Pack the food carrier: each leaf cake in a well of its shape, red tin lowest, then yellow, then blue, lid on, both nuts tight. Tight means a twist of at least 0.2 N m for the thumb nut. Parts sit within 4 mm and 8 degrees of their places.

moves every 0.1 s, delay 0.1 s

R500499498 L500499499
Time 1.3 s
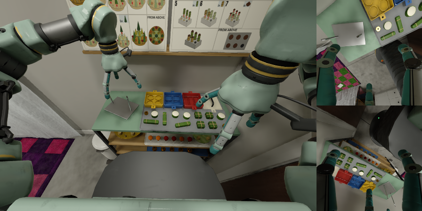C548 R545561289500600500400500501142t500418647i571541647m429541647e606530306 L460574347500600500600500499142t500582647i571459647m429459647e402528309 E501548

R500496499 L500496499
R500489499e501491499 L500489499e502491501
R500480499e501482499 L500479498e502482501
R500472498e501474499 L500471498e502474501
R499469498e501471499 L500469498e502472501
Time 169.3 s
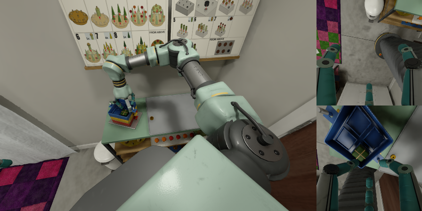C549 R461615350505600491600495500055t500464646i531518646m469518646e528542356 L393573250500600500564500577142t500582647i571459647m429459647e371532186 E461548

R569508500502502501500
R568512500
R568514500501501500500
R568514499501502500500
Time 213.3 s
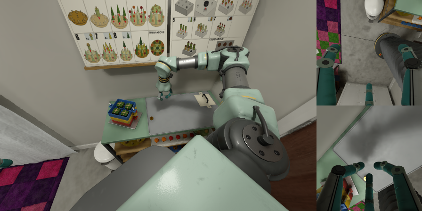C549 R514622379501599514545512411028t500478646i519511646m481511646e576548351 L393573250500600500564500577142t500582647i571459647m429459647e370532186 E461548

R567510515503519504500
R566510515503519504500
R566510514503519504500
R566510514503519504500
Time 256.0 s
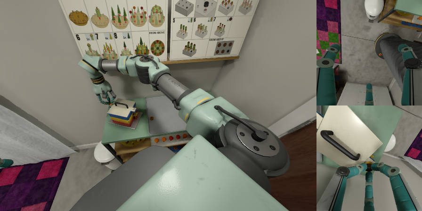C549 R426617364500600502400500504015t500485646i513508647m485508647e494553344 L393574250500600500564500577142t500582647i571459647m429459647e370532186 E461548

R502496499500439499500i500499499m503499499
R503498499500433499500i499498499
R502498499500431499500
R502499500500431499500
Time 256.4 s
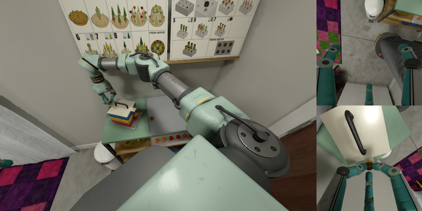C549 R426616364500600502415500447015t500485646i514509647m486508647e494550344 L393574250500600500564500577142t500582647i571459647m429459647e370532186 E461548

R502499499500431499500
R502499499500431499500
R502498499500431499500
R502498499500431500500
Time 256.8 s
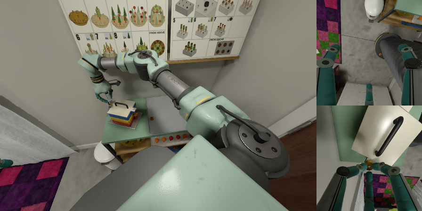C549 R426616364500600501482501402014t500485647i514508647m486507647e494548344 L393574250500600500564500577142t500582647i571459647m429459647e370532186 E461548

R502498500500431500500
R502499500500431499500
R502499500500431499500
R502499499500430499500
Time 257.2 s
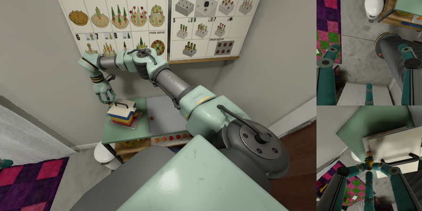C549 R426616364500600501561501420014t500485647i514508647m486507647e494547343 L393574250500600500564500577142t500582647i571459647m429459647e370532186 E461548

R502499499500430499500
R502499499500431499500
R502498499500431499500
R502498499500431500500
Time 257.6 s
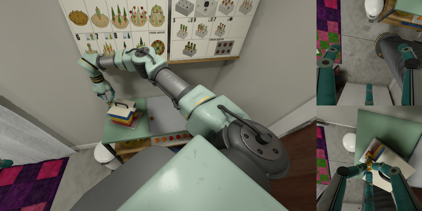C549 R426616364501600501600500492014t500485647i514508647m486507647e493545343 L393574250500600500564500577142t500582647i571459647m429459647e370532186 E461548

R502499499500431500500
R502499500500431499500
R502499499500431499500
R502498499500431499500
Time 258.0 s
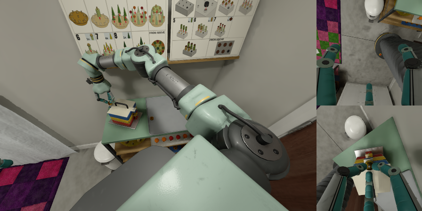C549 R426616364500600502574499568014t500485647i514508647m486507647e493544343 L393574250500600500564500577142t500582647i571459647m429459647e370532186 E461548

R502499499500431499500
R502499500500434499500
R502499500500453500500
R502498500500476500500
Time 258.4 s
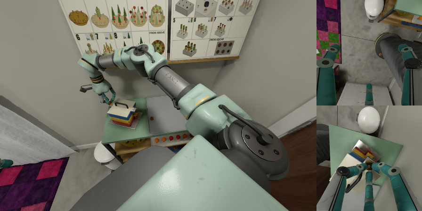C549 R426616364500600502500498600014t500485647i514508647m486507647e493543343 L393574250500600500564500577142t500582647i571459647m429459647e370532186 E461548

hold
R502499499
hold
hold
hold
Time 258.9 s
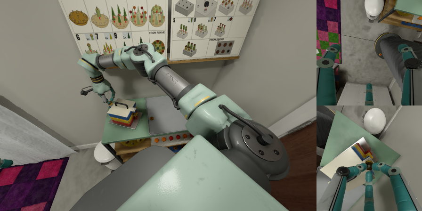C549 R426616364500600502479498598014t500485647i514508647m486507647e493543343 L393574250500600500564500577142t500582647i571459647m429459647e370532186 E461548

R502504499
R502509499500504500500
R502509499500523500500
R502504500500545501500
R502503499500561501500i499500500
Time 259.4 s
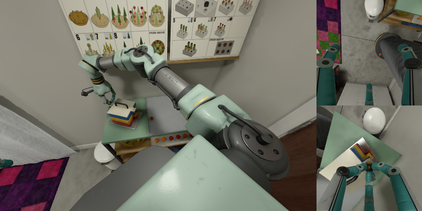C549 R426618365500600502487498599014t500485646i514507647m487507647e492544343 L393574250500600500564500577142t500582647i571459647m429459647e370532186 E461548

R502503499500568501500
R502503499500570501500
R502503499500570502500e499512501
R502503499500570502500i498501500m500499500
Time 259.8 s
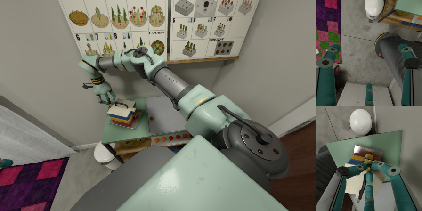C549 R426618365500600502558498581014t500485646i514507647m487508647e492545343 L393574250500600500564500577142t500582647i571459647m429459647e370532186 E461548

R502503499500570502500t500499501
R502503499499570501500i498501499
R502503499499570501500i497501499
R502503499500570501500t500499500
